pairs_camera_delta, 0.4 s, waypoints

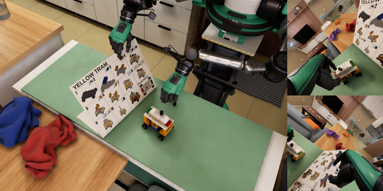R -85 -182 1017, 0 62 79, -53 66 -53, 23, tips 15 20 124, 15 73 126, 7 44 74, -10 40 66, -21 39 60. L 103 11 1020, -2 62 79, 63 -60 49, 15, tips 15 -26 124, 15 -67 125, 6 -44 74, -10 -40 66, -22 -39 59. Base. Camera 1017, 0 -62 -78

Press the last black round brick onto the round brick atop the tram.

R: position x=+0 y=+0 z=+0 grip=+1 thumb thumb_x=+0 thumb_y=+0 thumb_z=+0 index index_x=+0 index_y=+0 index_z=+0 middle middle_x=+0 middle_y=+0 middle_z=+0 ring ring_x=+0 ring_y=+0 ring_z=+0 little little_x=+0 little_y=+0 little_z=-1 | L: position x=+40 y=-30 z=+72 rotation rx=-0.1 ry=+0.8 rz=+0.3 grip=+1 thumb thumb_x=+0 thumb_y=+0 thumb_z=+0 index index_x=+0 index_y=-1 index_z=+0 middle middle_x=+0 middle_y=+0 middle_z=-1 ring ring_x=+0 ring_y=+0 ring_z=-1 little little_x=+1 little_y=+1 little_z=-1
